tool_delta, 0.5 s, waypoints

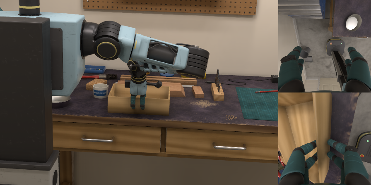R 15 602 1767, 2 90 43, -6 43 -90, 14, tips 19 -16 131, 19 15 130, -19 14 130, -19 -16 131. L -568 307 1770, 0 100 0, 100 0 -8, 112, tips 19 66 131, 19 -66 131, -19 -66 131, -19 66 131. Camera 646, 1 30 95, 100 -3 0

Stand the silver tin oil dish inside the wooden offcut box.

R500487474501500499509t500496500i500506500m500506501r500495500 L500501500
